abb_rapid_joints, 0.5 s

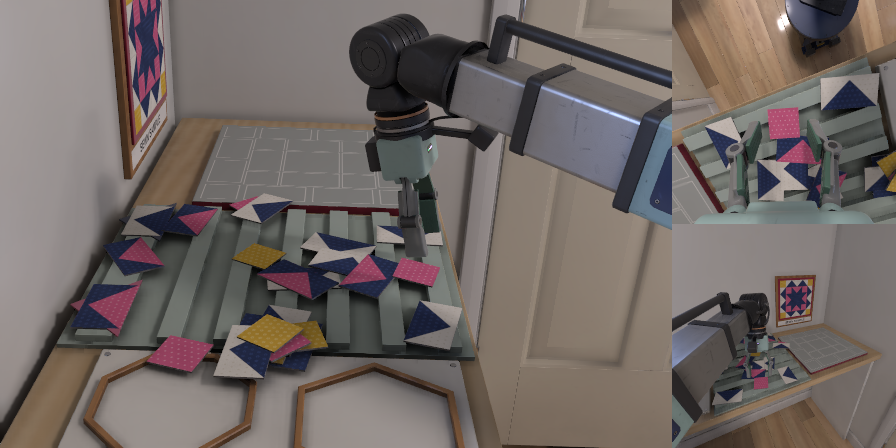R joints 0 97 96 64 -6 -110 -22, 614 -17 73, -23 -10 -97, -35 94 -1, 58. Torso joints 546. Base. Camera 141 730 510, 57 -70 -44, -76 -65 4
MoveAbsJ [-0.4,97.1,96.1,63.9,-5.7,-110.3,-21.6], vmax, fine, tool0;
g_MoveTo 58.0;
Set_torso [546.2];
Set_base [0.0,0.0,0.0];

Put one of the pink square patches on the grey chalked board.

MoveAbsJ [-0.5,95.4,95.5,63.4,-6.6,-109.5,-23.3], vmax, fine, tool0;
Set_base [0.0,-0.1,0.0];
